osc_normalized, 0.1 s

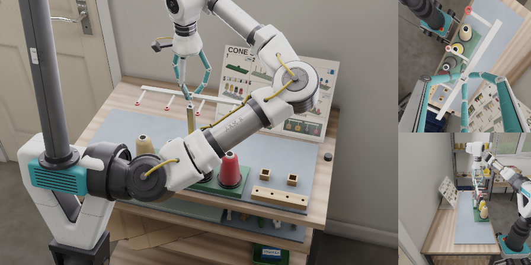R 447 -190 295, 1 0 -100, 100 -3 1, 23, tips 0 -18 199, 15 9 200, -15 9 200. Base. Camera -555 -522 1103, 70 22 -68, 26 -96 -4

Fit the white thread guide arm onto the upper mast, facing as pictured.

[0.000, 0.000, 0.000, 0.000, 0.000, 0.000, 0.90, 0.000, 0.000, 0.000, 0.000, 0.000, 0.000, 0.000, 0.000, 0.000, 0.000, 0.000, 0.000]
